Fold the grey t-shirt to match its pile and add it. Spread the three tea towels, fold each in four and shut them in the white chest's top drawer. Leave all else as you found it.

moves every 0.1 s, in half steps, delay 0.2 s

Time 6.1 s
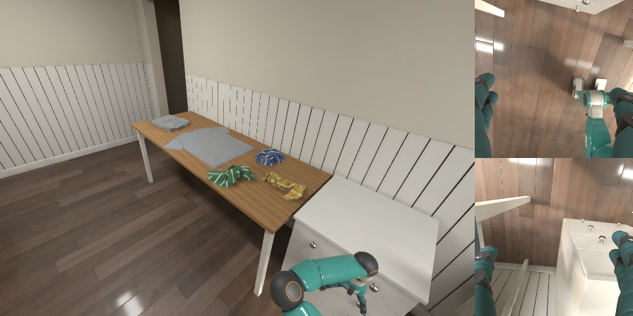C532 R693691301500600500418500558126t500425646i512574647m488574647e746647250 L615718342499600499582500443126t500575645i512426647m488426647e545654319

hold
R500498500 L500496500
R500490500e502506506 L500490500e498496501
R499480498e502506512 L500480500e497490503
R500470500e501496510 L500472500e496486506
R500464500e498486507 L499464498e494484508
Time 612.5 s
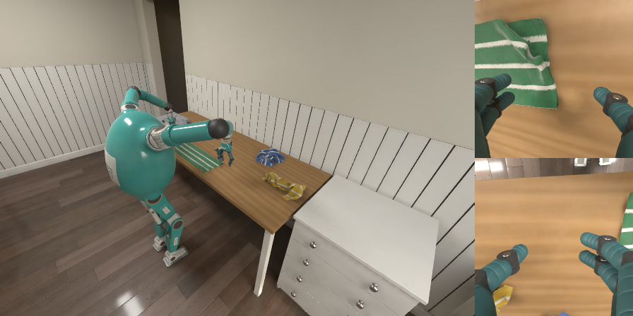C532 R490680522500600501428500570060t500461646i512538647m488537647e486593452 L364700662521593469446538575092t500555646i512445646m488446647e304606637

L502500496485502491500t500494500i500506500m500505500
L502500498485502491500t500493500i500506500m500505500
L502500498487502491500i500506500m500505500
L502500498487502489500t500494500i500505500m500505500
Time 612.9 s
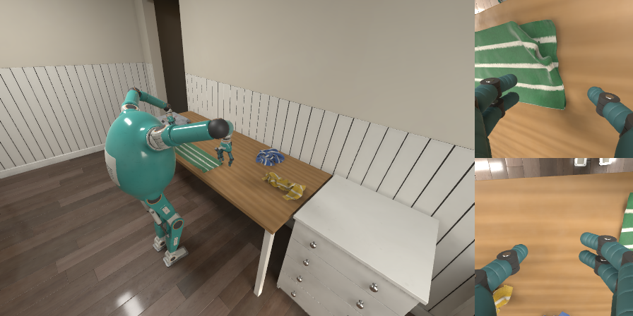C532 R490680522500600501428500570060t500461646i512538647m488537647e486593452 L364699661528587459449549571078t500547646i512452646m488452647e305609638

L500500498487502489500t500495500i500505500m500505500
L500500498487502491500i500505500m500505500
L502500498487502491500t500496500i500505500m500505500
L502502496487500491500t500495500i500505500m500505500
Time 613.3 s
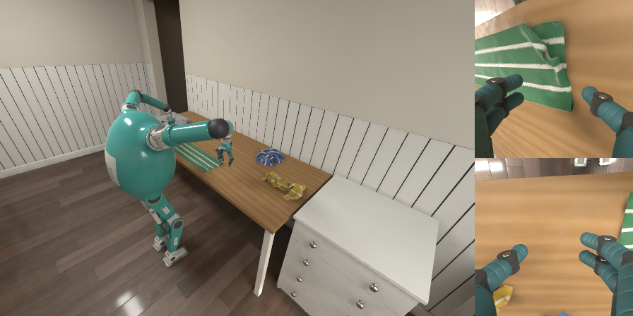C532 R490680522500600501428500570060t500461646i512538647m488537647e486593452 L364699661534579449455561565065t500540646i512459646m488458647e307613639

L502500496489500491500t500495500i500505500m500505500
L502500498491502493500t500495500i500505500m500505500
L500500500494502494500t500495500i500505500m500505500
L500500500494500498500t500497500i500505500m500505500
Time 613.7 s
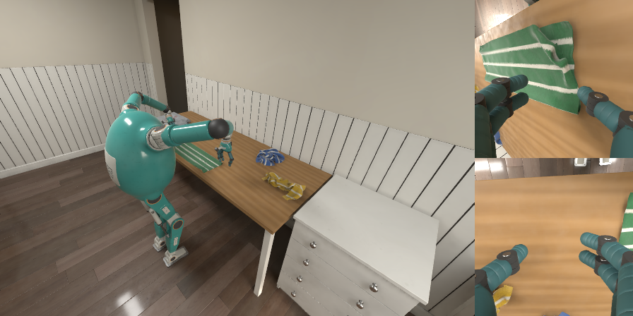C532 R490680522500600501428500570060t500461646i512538647m488537647e486593452 L365699660538573443459568561055t500535646i512464646m488463647e308616640

Lt500497499i500502500m500502500
L500500498500500500500t500493498i500505499m500505499
Lt500499500i500502500m500502500
L500500500t500502500
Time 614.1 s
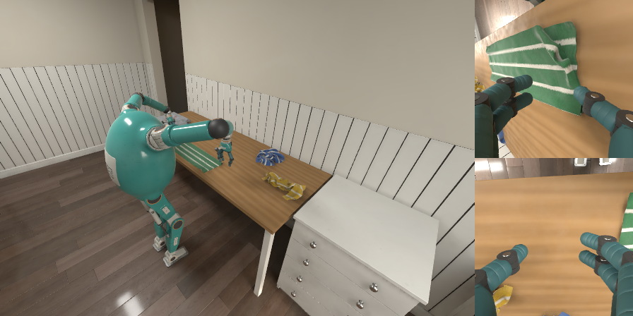C532 R490680522500600501428500570060t500461646i512538647m488537647e486593452 L365699660539571441460571559044t500530645i512469646m488468646e309618640

L502504500t500503501
L502510496
L504516494
L505524490
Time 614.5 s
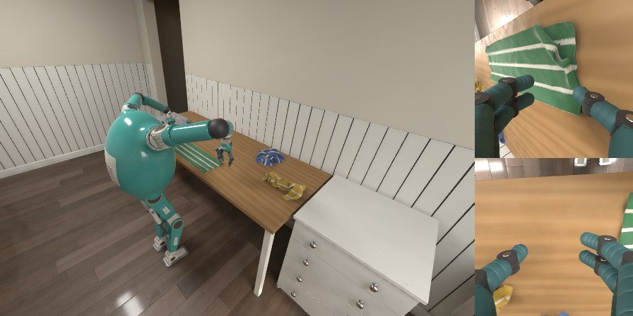C532 R490680522500600501428500570060t500461646i512538647m488537647e486593452 L365700659539571441461571559044t500531645i512470646m488470647e309618640

L507528489
L507528489
L507528489
L507528489
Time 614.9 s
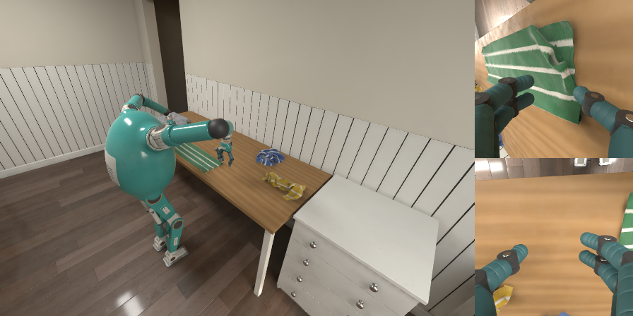C532 R490680522500600501428500570060t500461646i512538647m488537647e486593452 L367705657539571441461571559044t500531645i512470646m488470647e310621640

L507524489
L506518494
L504510496
hold
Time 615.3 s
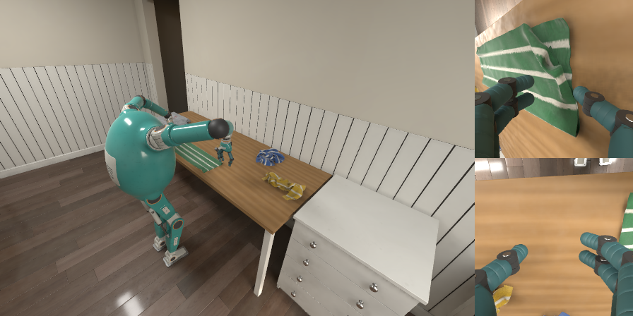C532 R490680522500600501428500570060t500461646i512538647m488537647e486593452 L368711655539571441461571559044t500531645i512470646m488470647e311623641

L500500500
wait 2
R491496517500500498500t500499500i500501500m500502500 L498496502502502500500t500501500i500499500m500499500
R480494534t500498500i500502500m500503500 L496492502504506500500t500502500i500498500m500498500
R474498550500498500500 L496488504506510502500
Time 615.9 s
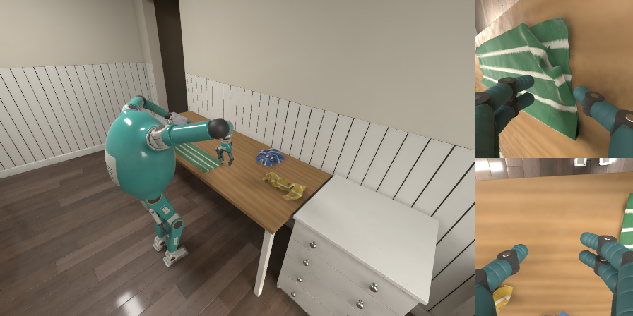C532 R490680522500600501428500570060t500461646i512538647m488537647e486593452 L368711655539571441461571559044t500531645i512470646m488470647e311624641

R468502561t500497500i500503500m500503500 L494488504508512501500t500503500i500497500m500497500
R463504567500496500500 L494486504508512501500
R459504571t500497500i500503500m500503500e510490581 L492484503508514503500t500503500i500497500m500497500
R457506573500498500500e505490588 L492484503508514503500
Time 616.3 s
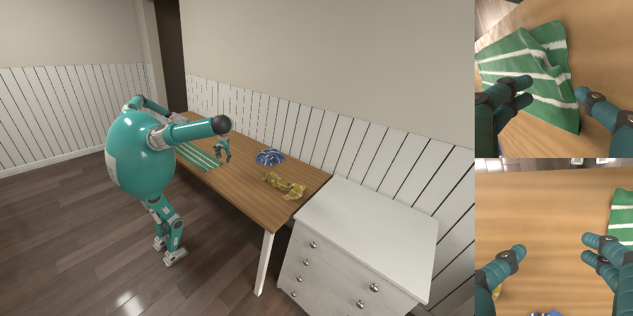C532 R484680534501600500428500569065t500458646i512540647m488540647e489591467 L367709656534574442465567565049t500534645i512467646m488467647e311621641

R457506573500498500500t500497500i500503500m500503500e501496586 L494486500510514501500t500503500i500497500m500497500
R457506573502496500500e496498583 L494486500510514501500
R457510569t500497500i500503500m500503500 L494490498508516503500t500503500i500496500m500497500
R457510569500498500500 L494492496508516503500
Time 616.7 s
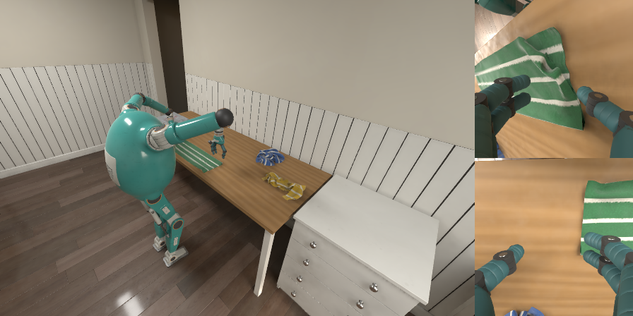C532 R474681550501600500426501567070t500456646i512543647m488543647e489590486 L365705656527579445471562573055t500536645i512465646m488465647e310617640

R457508569500498500500t500497500i500503500m500503500 L494488498510514501500t500503500i500497500m500497500
R455510568500496500500 L494492496510514501500i500498500e500480498
R453512568t500497500i500504500m500503500 L494494494508514503500t500504500i500497500m500496500
R453514568i500503500e474510574 L494494494508514503500t500503500m500497500
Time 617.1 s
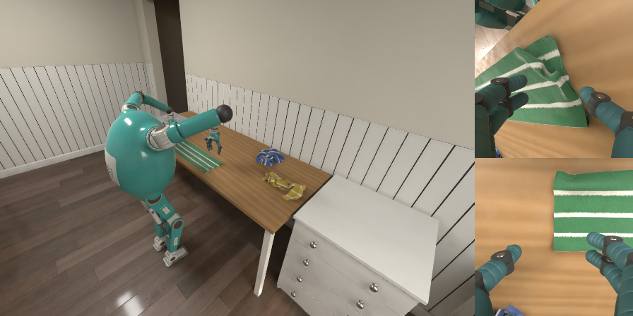C532 R465683565501600500425501566076t500453646i512546647m488546647e487592503 L364703656520583447479556580061t500539645i512461646m488462646e310613640

R455514566500496500500t500497500i500503500m500503500e471510570 L494496494508514503500t500503500i500497500m500497500
R453512564e469512569 L496496494510514501500t500502500m500498500
R451514562t500497500i500503500m500503500e467518565 L493498492510516501500t500504500i500496500m500496500
R451512562502498500500e465518563 L493498490510520501500
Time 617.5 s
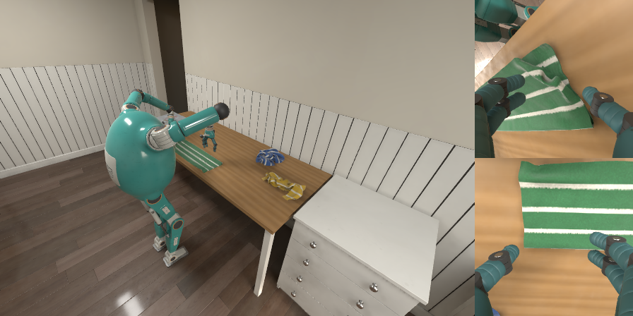C532 R456686577501600500423501564081t500450646i512549647m488548647e482593516 L362702655514586451486551585066t500542645i512459646m488459646e310611640

R451514562502496500500t500497500i500503500m500503500e460520559 L493498488512526501500t500503500i500496500m500496500
R451520562500494502500e459526561 L489504483512528501500t500504500i500496500m500496500
R451518562t500497500i500503500m500503500 L489498481512530499500i500496500m500496500
R448524560502496500500 L484504475512532499500t500505500i500495500m500496500
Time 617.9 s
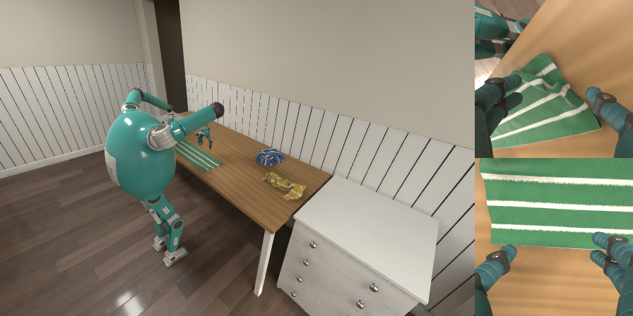C532 R443689592501600499422501562088t500447646i512552647m488551647e472599533 L360702653504590458502542591074t500546645i512455646m488455647e308608639

R448524560502496498500t500497500i500503500m500503500 L484502473512530499500m500497500
R448528560500496500500 L482504469512530499500t500505500i500495500m500495500
R448530560500496500500t500497500i500503500m500503500 L479506465512530499500t500503500i500497500m500497500
R450530558502496500500e435538545 L477506464514530499500t500505500i500495500m500495500
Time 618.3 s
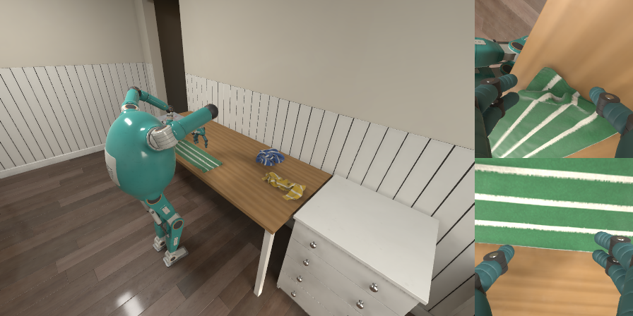C532 R433694604501600500420501560092t500444646i512554647m488554647e464605542 L357702648497594465520535591083t500551645i512450646m488451647e305606637

R450530556502496500500t500498500i500502500m500503500e431538541 L477506462514530499500t500502500i500498500m500497500
R454528552502496500500e432542535 L479508465510528499500t500504500i500495500m500495500
R457528543t500499500i500502500 L482508469508524501500t500502500i500498500m500497500
R469520534502498500500 L486506475508518499500t500504500i500496500m500496500
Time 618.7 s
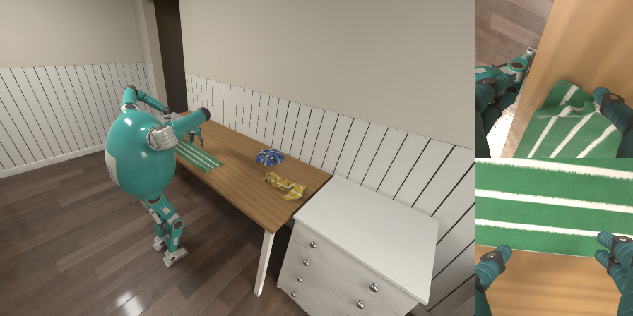C532 R422700617501600500418501558098t500442646i512557647m488557647e450614552 L352704641492597476541526587092t500555646i512446647m488446647e299604635

R476516526 L491504481506514500500
R487508513 L495502488
hold
hold
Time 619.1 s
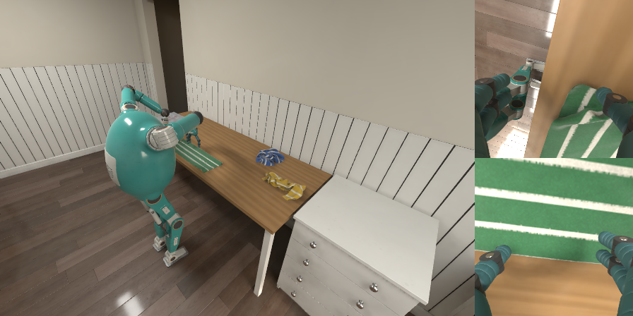C532 R414705625500600500417500556100t500441646i512558647m488558647e437623557 L349705635489598483555520581100t500559646i512442647m488442647e297603633

hold
R500514500
R500526502
R500532500
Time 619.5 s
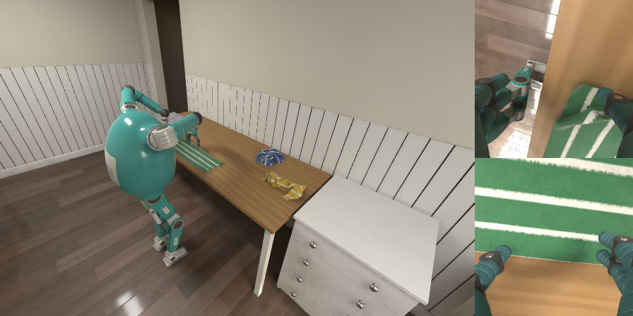C532 R414705625500600500417500556100t500441646i512558647m488558647e437623557 L349705635489598483555521581101t500559646i512442647m488442647e297603633

R502532500
R502532500 L500500500
R500530500
R500518500
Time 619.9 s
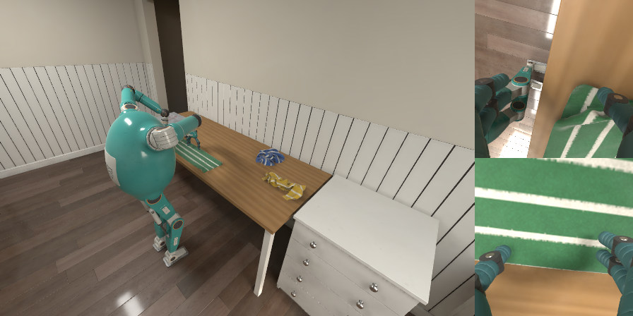C532 R414712625500600500417500556100t500441646i512558647m488558647e435629557 L349705635488598483555521581101t500559646i512442647m488442647e297603633

R500506500
hold
hold
hold
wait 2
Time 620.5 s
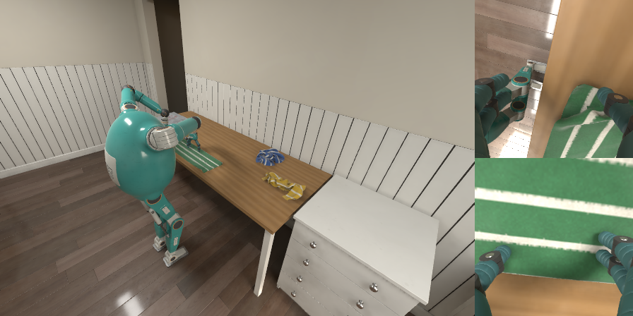C532 R414715625500600500417500556100t500441646i512558647m488558647e435631557 L349705635489598483555521581101t500559646i512442647m488442647e297603633

hold
R500502500
R500504500
R498506500
R500506500
R500506500
R500506500
